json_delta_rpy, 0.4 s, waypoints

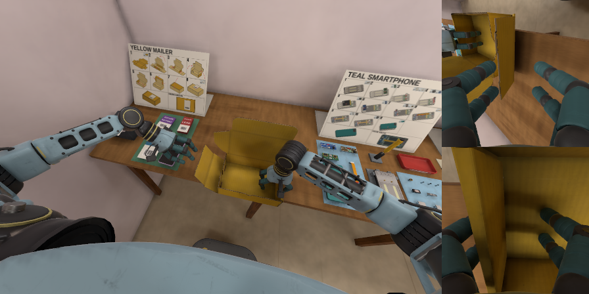R 409 -132 16, 1 -4 -100, 0 100 -4, 59, tips 18 -38 131, 19 37 131, -19 39 131, -19 -37 131. L 411 206 118, 0 -71 -71, 0 71 -71, 44, tips 18 30 132, 19 -31 131, -19 -30 131, -19 31 131. Base. Head 12 55. Camera 128 24 629, 56 11 -82, 21 -98 0

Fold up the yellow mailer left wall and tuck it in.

{"right": {"position": {"x": -0.5, "y": -0.5, "z": -9.2}, "rotation": {"roll": -1.8, "pitch": -0.4, "yaw": -0.3}, "grip": 0.61, "thumb": {"thumb_x": 0.0, "thumb_y": 0.3, "thumb_z": 0.1}, "index": {"index_x": 0.0, "index_y": 9.0, "index_z": 1.0}, "middle": {"middle_x": 0.0, "middle_y": 0.5, "middle_z": 0.9}, "ring": {"ring_x": 0.0, "ring_y": -0.5, "ring_z": 0.0}}, "left": {"position": {"x": 10.1, "y": -12.7, "z": -40.3}, "rotation": {"roll": -0.1, "pitch": 0.1, "yaw": 0.0}, "thumb": {"thumb_x": 0.0, "thumb_y": 0.1, "thumb_z": 0.0}, "index": {"index_x": 0.0, "index_y": -0.7, "index_z": 0.6}, "middle": {"middle_x": 0.0, "middle_y": 0.5, "middle_z": -0.1}, "ring": {"ring_x": 0.0, "ring_y": -0.6, "ring_z": 0.2}}, "base": {"forward": 0.1, "left": -0.6, "turn_left": 0.0}, "head": {"pan": -0.4, "tilt": 0.0}}
